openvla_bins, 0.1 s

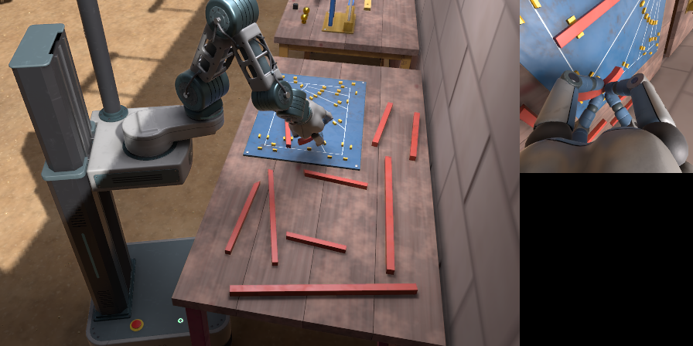R 172 -137 1498, 35 14 93, 87 -42 -26, 9, tips 0 -19 155, 9 0 151, 0 9 151, -19 0 155. Base. Camera 980, 0 -75 -66

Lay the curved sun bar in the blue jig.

126 116 142 128 132 132 0 128 128 128 128 128 128 128 128 128 128 128 128 128 128 128
